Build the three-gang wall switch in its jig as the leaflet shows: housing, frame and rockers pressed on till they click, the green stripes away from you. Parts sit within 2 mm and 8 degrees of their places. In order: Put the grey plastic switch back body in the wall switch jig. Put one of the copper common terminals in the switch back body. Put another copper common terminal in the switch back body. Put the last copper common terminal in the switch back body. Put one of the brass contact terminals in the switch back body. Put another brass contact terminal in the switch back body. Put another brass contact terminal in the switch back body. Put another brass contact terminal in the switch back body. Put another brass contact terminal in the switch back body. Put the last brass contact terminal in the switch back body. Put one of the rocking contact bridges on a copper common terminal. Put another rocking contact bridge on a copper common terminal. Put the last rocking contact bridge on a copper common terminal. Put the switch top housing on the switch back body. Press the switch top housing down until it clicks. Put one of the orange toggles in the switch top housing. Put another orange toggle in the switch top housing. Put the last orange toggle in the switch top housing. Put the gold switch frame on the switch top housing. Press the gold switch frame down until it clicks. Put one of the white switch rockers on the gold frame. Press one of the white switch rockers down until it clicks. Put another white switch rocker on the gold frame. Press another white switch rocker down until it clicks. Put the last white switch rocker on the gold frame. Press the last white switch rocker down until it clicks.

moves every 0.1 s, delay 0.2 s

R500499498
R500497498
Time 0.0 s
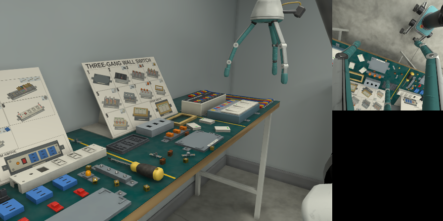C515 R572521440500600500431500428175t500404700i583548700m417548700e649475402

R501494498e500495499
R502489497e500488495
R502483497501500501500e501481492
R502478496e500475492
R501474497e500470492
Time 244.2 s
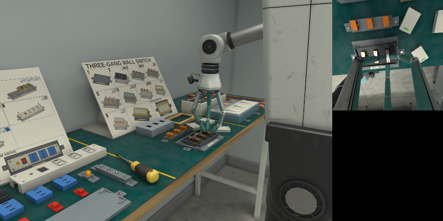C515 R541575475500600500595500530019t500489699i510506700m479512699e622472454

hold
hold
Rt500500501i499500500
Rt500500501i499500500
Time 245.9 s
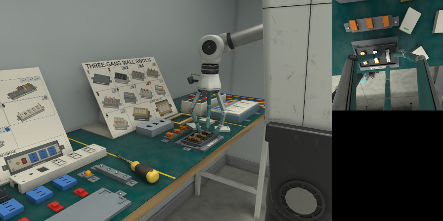C515 R541575475500600500595500530043t500474699i523513699m473516699e622472454

R500492498
R500487498
R499488499
hold
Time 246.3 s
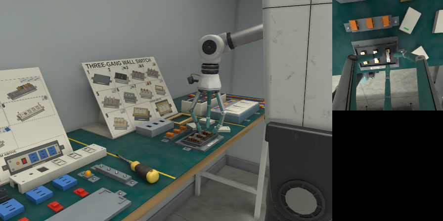C515 R541574475500600500595500530040t500474699i523513699m477514699e623471454

R499497499
hold
hold
hold
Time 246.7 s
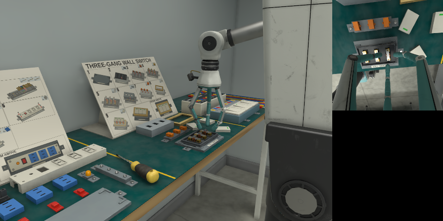C515 R540572475500600500595500530040t500474699i523513699m477514699e623471454

hold
R498492499500497500500t500493500i505503500m495503500
R494486500500494500500t500488500i510506500m490505500
R481484505500490500500t500484500i514508500m486508500
R466487509500486499500t500483500i515509500m485509500
R448492516500483499500t500483500i516509500m485509500
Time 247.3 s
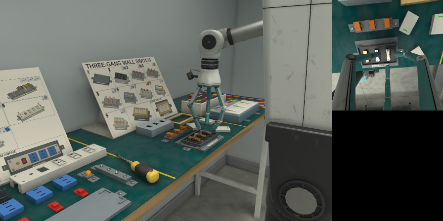C515 R539569475500600500594500534057t500465699i530517699m470517700e622472454

R436496520500481500500t500485500i514508500m486508500
R428498522500480500500e434539515
R426498522501479500500e428531513
R429498521501479500500
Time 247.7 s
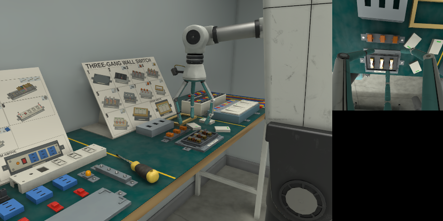C515 R522567481500600499586500552099t500444699i548528700m452528700e605485459

R436499519501480500500
R448501515501483500500
R460503511501485500500
R474507507501489501500
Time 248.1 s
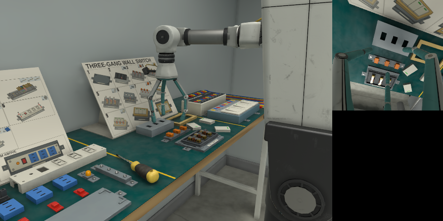C515 R499567488501600499571500570104t500442699i550529699m449529700e581492462

R486509504501492501500
R495508501
hold
hold
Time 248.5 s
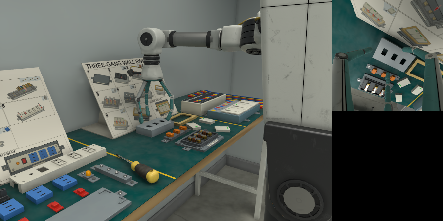C515 R490570491500600499561500579104t500442699i550529699m449529700e574494461

hold
hold
hold
hold
R501508498
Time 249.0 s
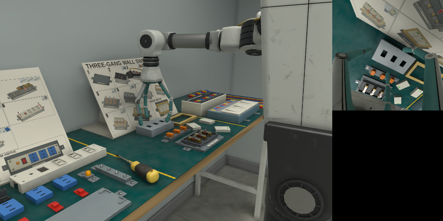C515 R490571491500600500561500579104t500442699i550529699m449529700e574494461

R501517498
R501521498
R500518499
R500510499
hold
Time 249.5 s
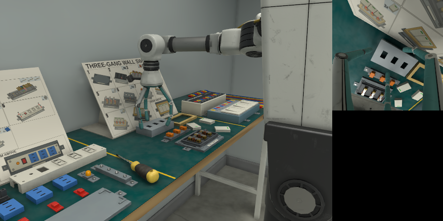C515 R490576491500600500561500579104t500442699i550529699m449529700e574496461

hold
hold
hold
Rt500506500i496497500m504497500
